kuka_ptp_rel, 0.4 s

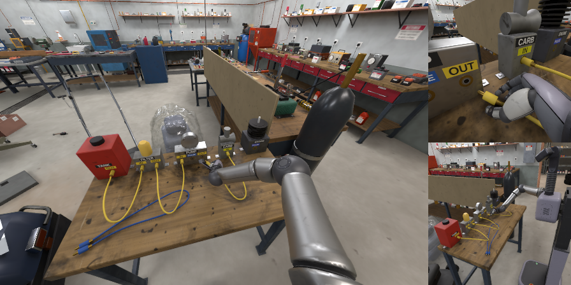R joints 95 28 47 86 23 51 0, 656 -114 13, 61 42 -67, 55 -83 -2, 14, tips 12 21 104, 13 58 105, 5 37 62, -8 34 55. Torso joints 771. Base. Camera 134 -20 614, 75 -17 -64, -22 -98 0

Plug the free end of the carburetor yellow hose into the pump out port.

GRIP(2.6)
SET_thumb({thumb_x 0.0, thumb_y 5.3, thumb_z 0.0})
SET_index({index_x 1.0, index_y -7.0, index_z 0.2})
